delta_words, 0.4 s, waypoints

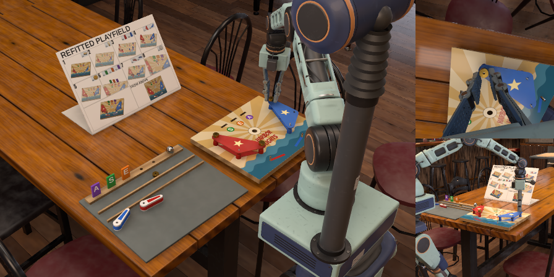R 227 1064 1625, 0 100 0, 95 0 -31, 19. Base. Camera 1154, 0 61 79, 100 0 0

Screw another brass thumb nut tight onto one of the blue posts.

R left 4 down 1 away 3 cw 43 close 6 B500500500
